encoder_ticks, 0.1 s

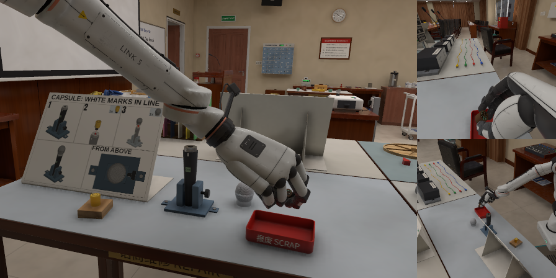R joints 12 7 118 -79 44 135, 639 -245 99, 57 -8 -81, -12 -99 1, 14, tips 20 47 176, 34 85 178, 8 80 177, -15 61 79, -31 59 72. Torso joints 344. Camera 40 -477 364, 78 58 -23, 60 -80 3
2184,2123,3392,1153,2546,3588,14,20,47,176,34,85,178,8,80,177,-15,61,79,-31,59,72,344

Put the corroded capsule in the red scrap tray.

2185,2129,3397,1141,2540,3606,1,22,60,172,32,75,175,8,76,175,-15,61,79,-30,59,73,344
